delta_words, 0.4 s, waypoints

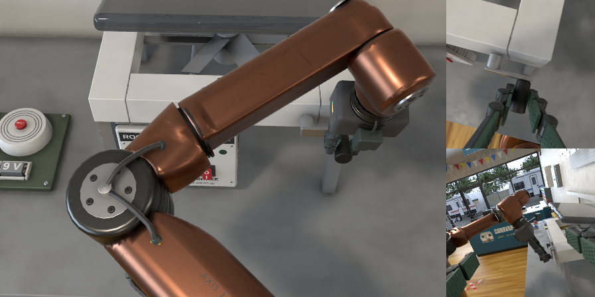R 475 527 551, -99 7 -9, -8 2 100, 138. L 186 754 577, -3 94 33, 100 5 -4, 26. Camera 1010, -1 80 60, 100 1 0

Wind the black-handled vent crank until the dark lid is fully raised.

R left 1 tipaway 0 L left 2 down 20 near 1 tipnear 1 tipright 1 close 10
